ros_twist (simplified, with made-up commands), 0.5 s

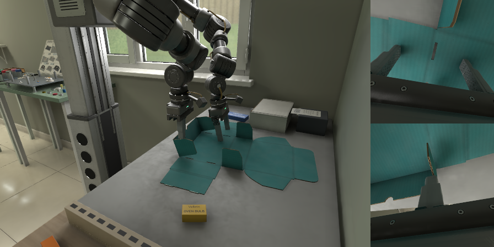R 361 -113 891, 0 1 -100, -7 -100 -1, 0. L 468 104 816, 21 -1 -98, -6 -100 0, 110. Base. Camera 625 -751 1224, -34 86 -39, 94 35 -3

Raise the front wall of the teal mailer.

right_twist: {linear: {x: 0.040, y: -0.006, z: -0.003}, angular: {x: 0.01, y: 0.00, z: 0.00}}
right_gripper: {position: 0.000}
left_twist: {linear: {x: -0.003, y: 0.002, z: 0.003}, angular: {x: -0.02, y: -0.37, z: 0.01}}
left_gripper: {position: 0.110}
cmd_vel: {linear: {x: 0.000, y: 0.000}, angular: {z: 0.000}}
